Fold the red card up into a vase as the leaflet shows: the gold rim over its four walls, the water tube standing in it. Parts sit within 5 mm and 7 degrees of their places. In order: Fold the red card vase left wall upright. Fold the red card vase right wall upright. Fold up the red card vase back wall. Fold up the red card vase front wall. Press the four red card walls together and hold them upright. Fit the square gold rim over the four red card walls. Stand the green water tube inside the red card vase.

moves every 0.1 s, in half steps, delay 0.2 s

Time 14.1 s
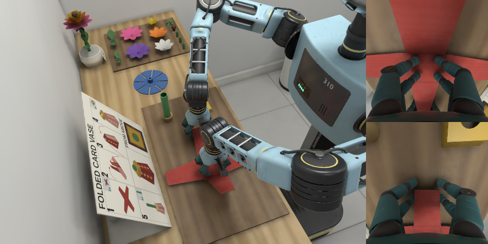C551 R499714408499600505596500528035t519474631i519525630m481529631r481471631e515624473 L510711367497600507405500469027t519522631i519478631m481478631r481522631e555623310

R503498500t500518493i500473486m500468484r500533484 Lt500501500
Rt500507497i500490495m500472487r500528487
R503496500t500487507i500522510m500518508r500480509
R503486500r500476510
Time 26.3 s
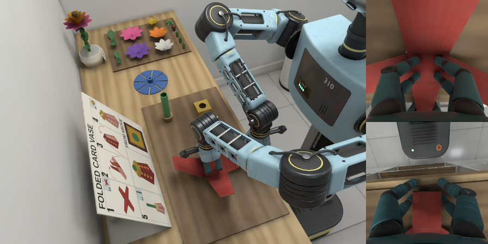C551 R549714380505600501523500403033t518476631i519525631m481529632r481470632e515618435 L508711370506600502473500596027t519521631i519478631m481478631r481522631e551631314

Rt500521490i500467483m500462481r500539481 Lt500501500
Rt500515493i500477487m500465483r500536482
R500496500t500503499i500495498m500471487r500530487
R502484499498500501500t500495503i500507505m500479493r500521493
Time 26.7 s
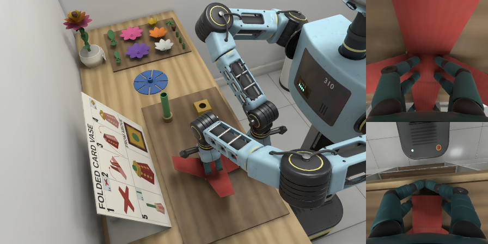C551 R549714379505600501522500403000t518491624i519502621m481524629r481476629e515618435 L508711370506600502473500596027t519522631i519478631m481478631r481522631e551631314

R500470500500500503500t500489504i500516507m500489497r500512497 Li500499500
R497456500499500506500t500484505i500523508m500499500r500501500
R492448499499500508500t500492503i500513504m500492499r500508499e509466516
R486444495497500510500t500503499i500497498m500483495r500517495e512462516
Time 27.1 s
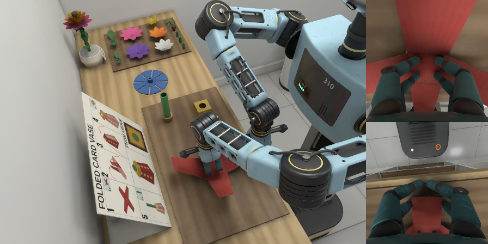C551 R549709379504600501522500402017t518481628i519514627m481526630r481474630e515615436 L508711370507600502473500596027t519522631i519478631m481478631r481522631e551631315

R479444496497500512500t500516494i500478490m500470488r500530488
R472448493496500515500t500519492i500472486m500466483r500535483
R465452494496500518500t500513495i500481491m500479490r500522490
R458458491496500521500t500488506i500519509m500517508r500481509
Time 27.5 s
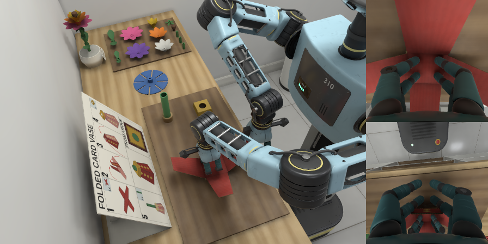C551 R545700378497600498522499402000t518490625i519503622m481506623r481494623e517608440 L508711370507600502473500596027t519522631i519478631m481478631r481522631e551631314

R454464489497500522500r500476509
R452470489496500525500r500473509 Lm500500499
R448476487495500526500t500495502r500490502
R446484488494500529500m500504501r500501500e517476492
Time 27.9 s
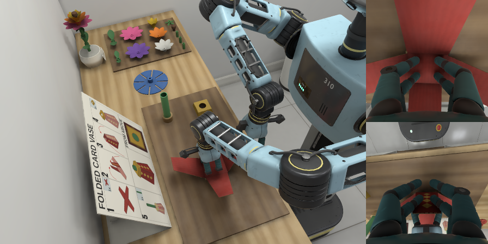C551 R536693376483599496522500403023t518480630i519518630m481519630r481476632e520604441 L508711370506600502473500596027t519522631i519478631m481478631r481522631e551631314

R443492488493500530500r500506498e517478490 Lt500501500
R452498489493500528500m500501500r500506498 Lm500500501
R461498492495500524500m500499500r500505499 Li500499501
R482478496496500515500m500499500 Lt500501501
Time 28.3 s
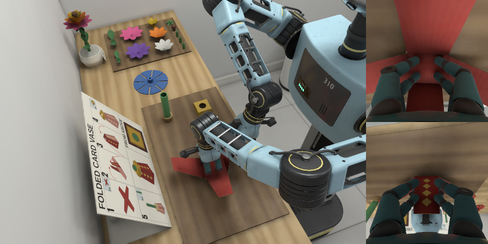C551 R525691374465593492522500403028t518478631i519522631m481523631r481477631e522600440 L508711370506600502473500596027t519522631i519478631m481478631r481522631e551631314

R503454500
R518434504
R522428506
R516448505r500499500
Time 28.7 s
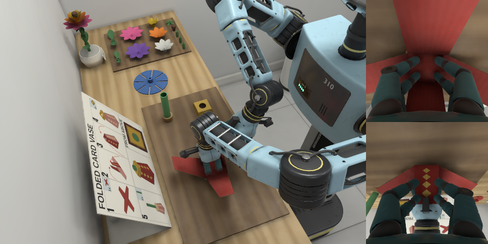C551 R525684374460591491522500403028t518478631i519522631m481522631r481480631e524597442 L508711370506600502473500596027t519522631i519478631m481478631r481522631e551631314

R510474503 L503500500
Rr500498500 L503484500
Rr500499500 L503464500
L500440500
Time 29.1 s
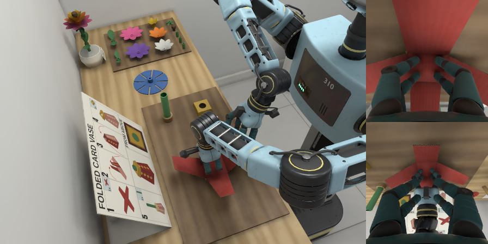C551 R526678374460591491522500403028t518478631i519522631m481522631r481479631e526595445 L508711370507600502473500596028t519522632i519478632m481478631r481522631e551631314

L503430500
L501446502t500499499i500501499
hold
L500492500
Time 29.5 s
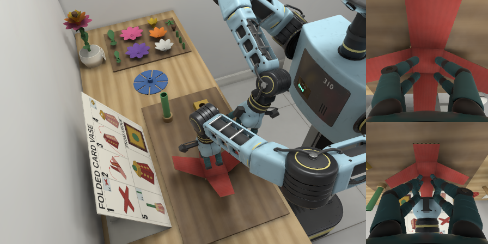C551 R527678374460591491522500403028t518478631i519522631m481522631r481478631e526594445 L508700370507600502473500596029t519522632i519477632m481478631r481522631e553626313

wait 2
Lt500501500i500499500
Lt500507502i500493502m500494502r500506502
Lt500521504i500479504m500479503r500520504
Lt500533502i500465502m500465501r500535502
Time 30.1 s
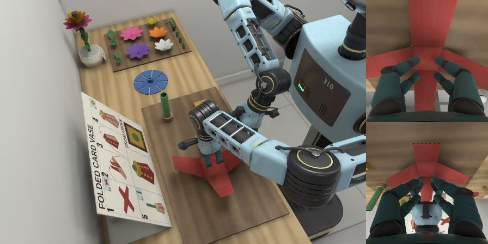C551 R527678374461591491522500403028t518478631i519522631m481522631r481478631e526595445 L508699370507600502473500596028t519522631i519478631m481478631r481522631e553625313

Lt500534499i500463499m500462498r500538498
Lt500525496i500472496
Lm500485497
hold
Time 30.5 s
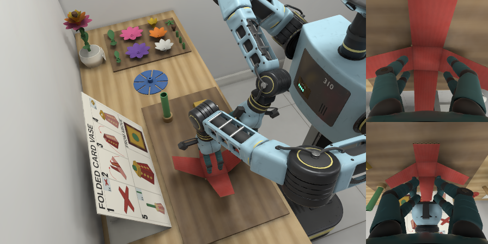C551 R527678374461591491522500403028t518478631i519522631m481522631r481478631e526595445 L508699370507600502473500596097t519557633i519444634m481444634r481556634e553625313

hold
R498498507502492499500t500505500i500495500m500495500r500505500 L503488498503504500500t500495500i500506500m500505500r500495500
R492498513500482497500e494504532 L504476495504510502500t500487500i500512500m500511500r500488500
R487498522501470494500t500505500i500495500e488510554 L504460492507514502500i500512500m500511500
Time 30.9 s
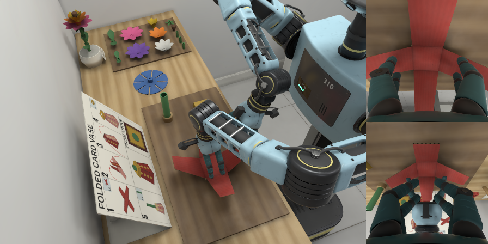C551 R527678374461591491523500403028t518478631i519522631m481522631r481478631e526595445 L508699370507600502473500596112t519565631i519434631m481435631r481565631e553625313

R483498528500464493500t500505500i500495500m500495500r500505500e486518568 L504452489508518504500t500488500i500511500m500510500r500489500
R483498530500460493500t500502499i500496499m500497499r500503499e485524576 L505448486511522504500t500488497i500511499m500510499r500490499
R481498532500458493500t500511496i500483494m500483494r500517494e489530578 L505450484511524504500t500488492i500512496m500510499r500489497
R481498532498458494500t500504499i500494498m500494498r500506498 L509458478512528506500t500485486i500512491m500510495r500489492
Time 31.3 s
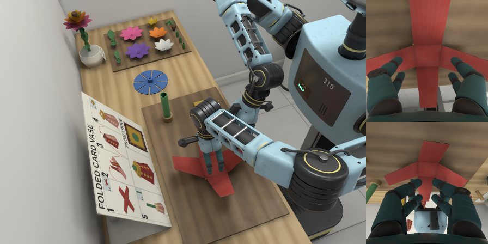C551 R524677379467593483543498410014t518485631i519515631m481515631r481485631e523597456 L508691368505600507484494599083t519548631i519449631m481448632r481551631e556622308

R481498532498458494500t500510496i500485493m500485493r500515493 L510466473513530508500t500484484i500517483m500512487r500485485
R481498532498458497500t500498501i500501501m500501501r500499501 L512476466514532509500t500487487i500515484m500517482r500484483
R483500530496458498500t500496502i500507503m500506503r500494503 L512486463514532509500t500491491i500512487m500514484r500487486
R481500532494458499500 L514494459514534509500t500492495i500508491m500511488r500491490
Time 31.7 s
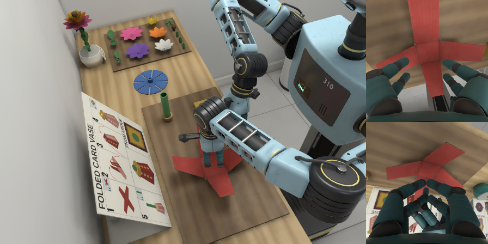C551 R520677384477594474565495424000t518492628i519505627m481506628r481494628e522604471 L509684364502599514503486599045t519529614i519468618m481464622r481534619e560622300

R481500532494458499500 L514500459513534510500t500491498i500508495m500508493r500492494
R481502534493458500500m500503501r500497501 L515504456513532510500t500490499i500509497m500508496r500491497
R481502534491460502500e518540561 L515508456513532510500t500495500i500510499m500510498r500490499e540516460
R479506536491460502500 L515508456512532513500t500496500i500505500r500495500
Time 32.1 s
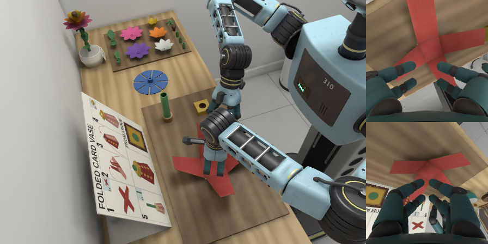C551 R517677389485593466581492442009t518487631i519512630m481512631r481488631e524612484 L511684358499598521522479595027t519520609i519476610m481475610r481524610e567625291

R478506537491460504500 L516510458512532513500i500505500r500495500
R478510537491460504500 L516512458511532514500t500499499i500501499m500501499r500498499
R476512538489462506500 L515510456511532514500t500496498i500505497m500504498r500494497
R476514538489462506500 L513510458511530514500t500499499i500502499m500502499r500498499
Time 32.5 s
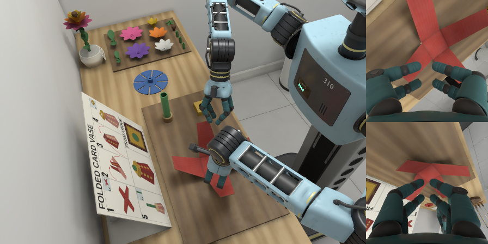C551 R513678395493590457593490465009t518487631i519513631m481513631r481487631e529620495 L514686350497595530543475587015t519515609i519484609m481483609r481517609e575628284

R476516541488464507500 L514510459512530516500t500497499i500504498m500504498r500496498
R476516541488464507500 L516510458512530516500t500502501i500499501m500501501r500501501
R476518541486464508500 L515510456510530517500
R476518541486466508500 L515510456510530517500i500498502
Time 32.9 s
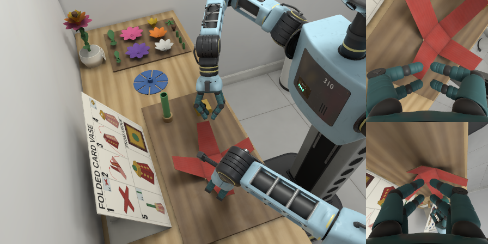C551 R509681402502586450599491488009t518487631i519513631m481513631r481487631e534628503 L516687343494593537561474575009t519512608i519487607m481486607r481513608e584633278

R476520541486466508500 L514510459509530518500r500501501
R478518537486470508500 L514510462508526517500i500500501
R483514530488476507500 L512508469508522514500
R487510522492482506500 L508506477506516511500
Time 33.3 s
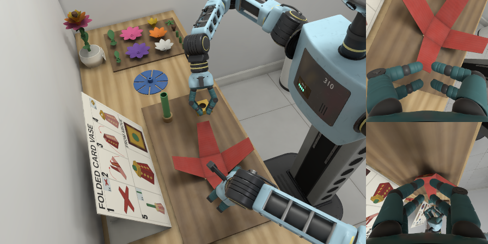C551 R504684409509582443599496510009t518487631i519513631m481513631r481487631e538633507 L518689335491589545577478560013t519514609i519485609m481486609r481514609e592636274

R492506516495488504500 L506504485503510508500
R496502508497494502500 L504502492
hold
hold
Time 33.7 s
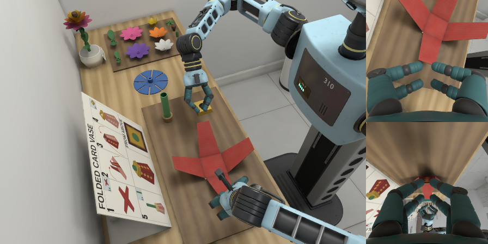C551 R502686413513579440598500521009t518487631i519513631m481513631r481487631e540634508 L519690331490587548583481552013t519514609i519486609m481486609r481515609e595638273

hold
Lm500505503r500495503
Lm500500504r500499504
Lm500496505r500504505
Lm500493505r500507505
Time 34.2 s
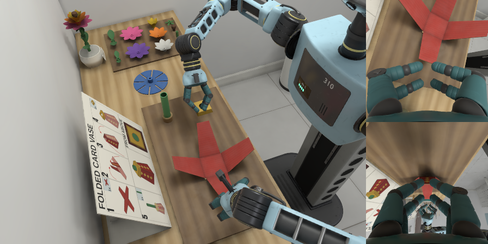C551 R501686413513579440598500521009t518487631i519513631m481513631r481487631e540634508 L519690331490587548583481552013t519514609i519486609m481488611r481513612e595638273

Lm500487505r500513505
Lm500487504r500513504
Lm500488504r500512504
Lm500491503r500509503
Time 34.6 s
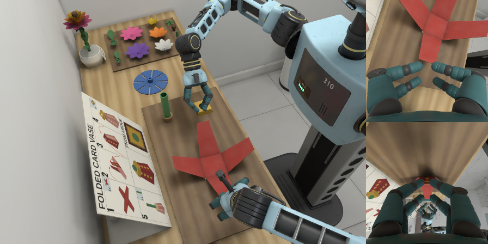C551 R501686413513579440598500521009t518487631i519513631m481513631r481487631e540634508 L519690331490587548583481552013t519514609i519486609m481477616r481523617e595638273

Lm500493503r500507503
Lm500494503r500506503
Lm500495503r500505503
Lm500495503r500505503
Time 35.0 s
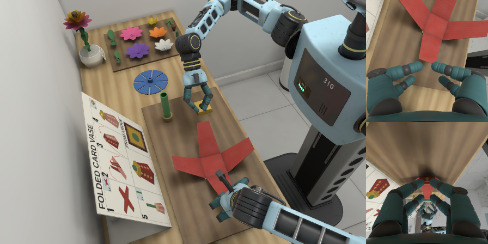C551 R501686413513579440598500521009t518487631i519513631m481513631r481487631e540634508 L519690331490587548583481552013t519514609i519486609m481467621r481534621e595638273

Lm500495503r500505503
R503500500 Lm500495502r500505502
R503504500 L502504499501504502500m500495502r500506502
R503508500 L503508498500506503500m500495502r500506502
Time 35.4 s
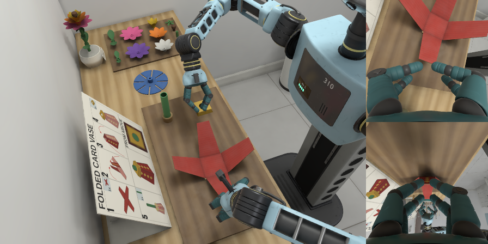C551 R501686413513579440598500521009t518487631i519513631m481513631r481487631e540634508 L519690331490587548583481552013t519514609i519486609m481461624r481539624e595638273

R501512502 L503514498499508506500m500495502r500506502
R501514502 L503516498499508506500m500495502r500505502
R501516502 L503518498499510506500m500495501r500506501
R501516502 L503518498499510506500m500494501r500506501
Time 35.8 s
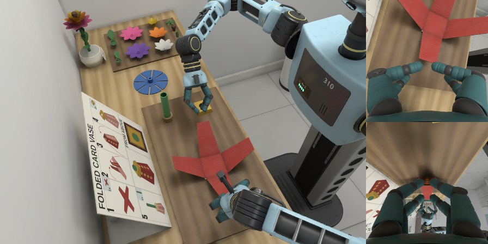C551 R501688413513579440598500521009t518487631i519513631m481513631r481487631e540635508 L520693331489587549586483548013t519514609i519486609m481456626r481545626e595638273

R501518502 L503518498499510506500m500494501r500506501
R503516500 L502518496499510506500m500495501r500505501
R503516500 L502518496499510506500m500495501r500505501
R503516500 L503518498498510507500m500495501r500505501
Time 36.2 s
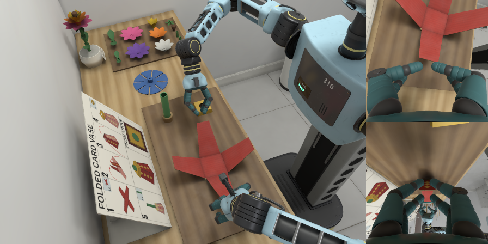C551 R501692414513579440598500521009t518487631i519513631m481513631r481487631e539635508 L520697330490587549590487542013t519514609i519486609m481449627r481553627e596640273

R501518502 L503518498498510507500m500495501r500506501
R501516502 L503518498498510507500m500495500r500506500
R500516500 L502520496499510506500m500494500r500506500
R502516499 L503520498499510506500m500494500r500506499
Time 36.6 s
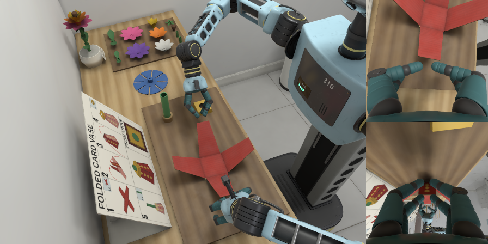C551 R501695414513579440598500521009t518487631i519513631m481513631r481487631e539636507 L520700329489587549592491537013t519514609i519486609m481443628r481559628e596641273

R502516499e492496493 L503518498499510506500m500494500r500506499
R502516499e492496493 L503518498499510506500m500494499r500506499
R503516498e492494493 L502518499499510506500m500494499r500505499
R504516495e490500493 L501518502499508506500m500494499r500505499e496504501
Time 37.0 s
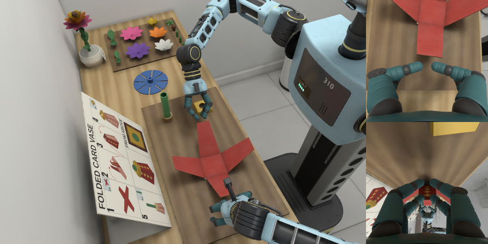C551 R501698413513579440598500521009t518487631i519513631m481513631r481487631e538636507 L520703329490587549595494531013t519514609i519486609m481437628r481565627e596642273

R502514493 L502518503498508507500m500495499r500505499e494500502
R504512492 L501518504498510507500m500495499r500505499
R504510489 L500518507498510504500m500495499r500505499
R505506486 L498514511499508506500m500495499r500505499
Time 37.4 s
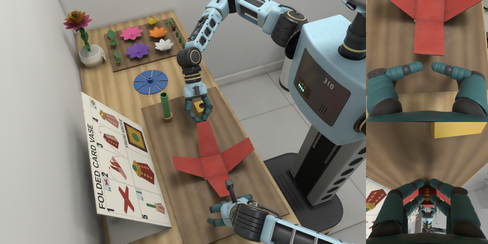C551 R502701412513579440598500521009t518487631i519513631m481513631r481487631e537635506 L520707329489587549597498525013t519514609i519486609m481430627r481571626e595643273

R505504484 L498508517m500495499r500505499
R505500484 L498504521m500495498r500505498
R506498485 L498500521m500495498r500506497
R506498488 L499500518m500494498r500506497
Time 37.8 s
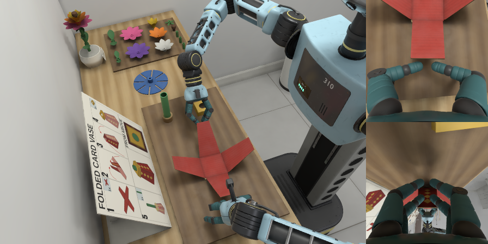C551 R502702410513579440598500521009t518487631i519513631m481513631r481487631e535635504 L519709332489587549598500522013t519514609i519486609m481424625r481577625e593644274

R506500491 L498498514m500495498r500506497
R504500492 L500500510m500495497r500505497
L500498507m500494496r500505497
hold
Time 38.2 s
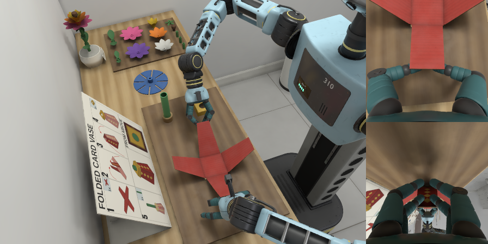C551 R503702408513579440598500521009t518487631i519513631m481513631r481487631e533635503 L519709335489587549598500522013t519514609i519486609m481418623r481584621e592644275

hold
Lm500498499
hold
R502496499 L501498502503502500500
R504486489 L498484511508502501500
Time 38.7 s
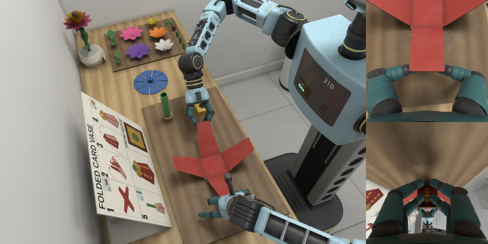C551 R503702407513579440598500521009t518487631i519513631m481513631r481487631e533635503 L519709335489587549598500522013t519514609i519486609m481413619r481587619e592644275

R508472477497498500500 L496468525515500504500
R511464462494498499500 L492454546528500507500
R513462448490500497500 L488450564539500508500
R515478436489500498500 L483462578547500510500
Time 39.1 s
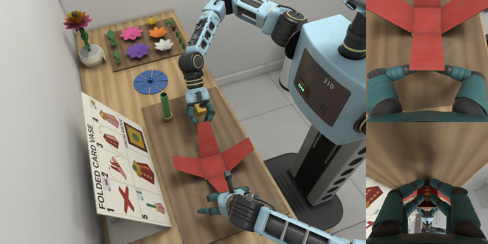C551 R504698404514578439598500522009t518487631i519513631m481513631r481487631e532634502 L518704339488582556598500522013t519514609i519486609m481413619r481587619e592644275

R517496432488500497500e466494465 L482480583551500512500
R516516441489500498500e467498462 L485504576550500510500
R512524453492500499500 L490520563546500511500
R508524471494500499500 L492524543537498510500
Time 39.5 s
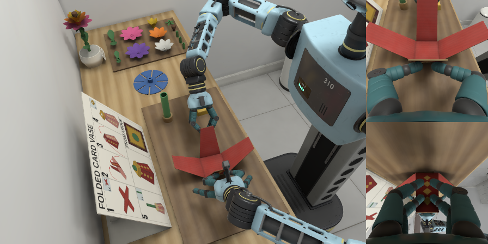C551 R506696392515573434598500522009t518487631i519513631m481513631r481487631e526633496 L514699354484562577598499521013t519514609i519486609m481413619r481587619e590651276

R506518485 L496520531529498508500
R506514491497500500500 L498514524525498506500e508554517
R504512492 L498512521522500506500e514570525
R504510495 L499510518521500504500e517578530
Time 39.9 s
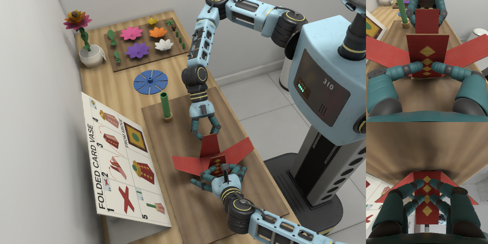C551 R507700388516572432597500522009t518487631i519513631m481513631r481487631e524634493 L513703361481544588598500521012t519514609i519486609m481413619r481587619e590660279

R503510498 L498510514518500504500e521580534
R502508499 L498508514518498504500e522578539
R502508499 L498508514516498505500e521574544
R502508499498500501500 L500506513515498504500e518566544
